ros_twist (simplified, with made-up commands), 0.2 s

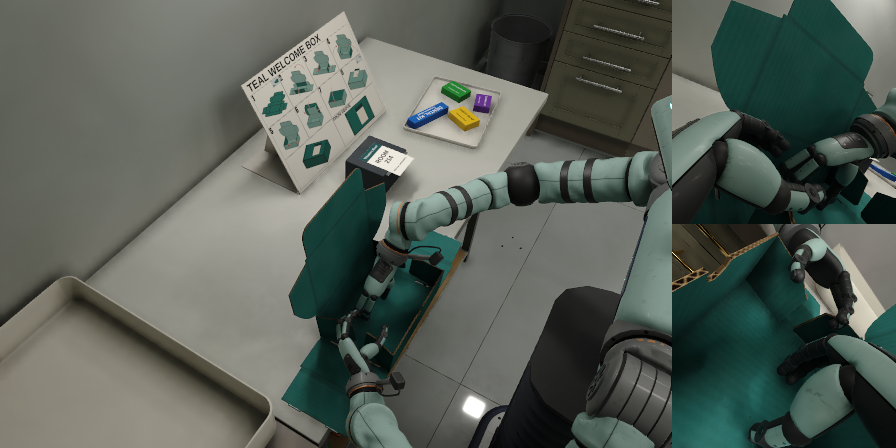R 502 96 860, 6 -1 -100, 18 98 0, 51, tips 12 8 105, 19 72 105, 4 72 105. L 473 177 915, 2 -98 -18, -98 1 -18, 49, tips 22 -13 105, 18 -74 105, 6 -75 105. Base. Camera 215 733 1860, 35 -58 -73, -86 -51 0

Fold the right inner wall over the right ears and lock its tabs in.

right_twist: {linear: {x: 0.000, y: -0.002, z: 0.001}, angular: {x: 0.00, y: 0.00, z: 0.00}}
right_gripper: {position: 0.049}
right_thumb: {thumb_x: 0.000, thumb_y: 0.000, thumb_z: 0.000}
right_index: {index_x: -0.004, index_y: -0.007, index_z: 0.004}
right_middle: {middle_x: 0.000, middle_y: 0.000, middle_z: 0.000}
left_twist: {linear: {x: 0.003, y: -0.003, z: 0.001}, angular: {x: 0.00, y: -0.02, z: 0.01}}
left_gripper: {position: 0.057}
left_thumb: {thumb_x: -0.004, thumb_y: 0.011, thumb_z: 0.002}
left_index: {index_x: 0.000, index_y: -0.009, index_z: 0.000}
left_middle: {middle_x: 0.001, middle_y: -0.005, middle_z: 0.000}
cmd_vel: {linear: {x: 0.000, y: 0.000}, angular: {z: 0.00}}
